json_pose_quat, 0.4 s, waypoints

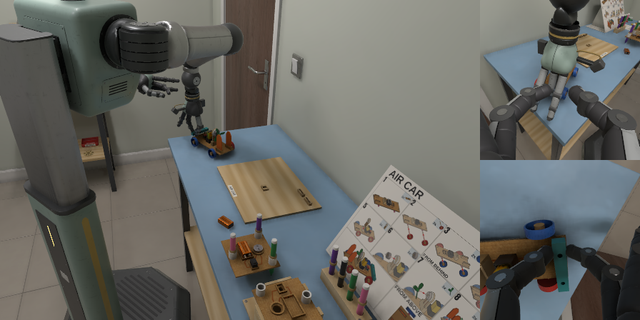R 503 39 58, 3 1 -100, 21 98 2, 12, tips 0 -16 145, 23 90 140, 0 14 147, -23 87 141. L 478 181 199, 16 -95 -26, -99 -17 0, 19, tips 0 19 145, 23 -103 129, 0 -18 147, -23 -103 129. Base. Camera -479 -930 743, 69 51 -52, 60 -80 2
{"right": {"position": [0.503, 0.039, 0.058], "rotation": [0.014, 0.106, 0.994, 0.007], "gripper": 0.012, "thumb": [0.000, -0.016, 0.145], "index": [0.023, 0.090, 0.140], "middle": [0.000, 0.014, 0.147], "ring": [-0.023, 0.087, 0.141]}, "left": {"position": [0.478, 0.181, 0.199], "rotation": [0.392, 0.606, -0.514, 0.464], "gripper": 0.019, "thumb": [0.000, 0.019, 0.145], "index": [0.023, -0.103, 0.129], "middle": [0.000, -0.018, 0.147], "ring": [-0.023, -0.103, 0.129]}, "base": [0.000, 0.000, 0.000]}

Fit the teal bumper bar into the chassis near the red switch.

{"right": {"position": [0.504, 0.038, 0.047], "rotation": [0.021, 0.106, 0.994, 0.013], "gripper": 0.000, "thumb": [0.000, -0.012, 0.143], "index": [0.023, 0.093, 0.137], "middle": [0.000, 0.007, 0.144]}, "left": {"rotation": [0.391, 0.606, -0.514, 0.464], "middle": [0.000, -0.017, 0.147]}}
